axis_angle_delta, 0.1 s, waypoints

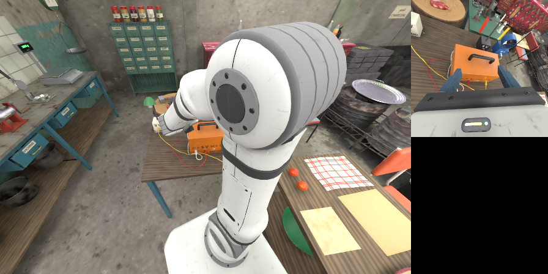R 509 -55 330, 61 -54 -58, -27 -83 49, 79. Base. Camera -3 116 757, 64 -30 -70, -42 -91 0

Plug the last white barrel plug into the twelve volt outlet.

position: 0.0 -0.1 0.6; rotation: 0.53 0.79 -0.31 0.2
base: -0.1 0.0 0.0
